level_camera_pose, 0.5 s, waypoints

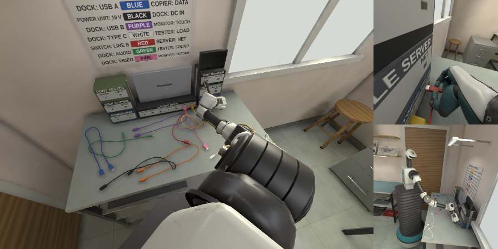R 195 662 712, -10 86 50, 96 -4 26, 3, tips 18 34 106, 18 58 109, 6 45 63, -10 43 56, -22 42 51. Base. Head -50 50. Camera 1493, 1 78 63, 100 -1 0
R549666428490586550596496526003t500500500i500500500m500500500r500500500l500500500 B500500500 E500500

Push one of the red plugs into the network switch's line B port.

R547665431490586550596496526000t503521487i505479485m500499500 E501500
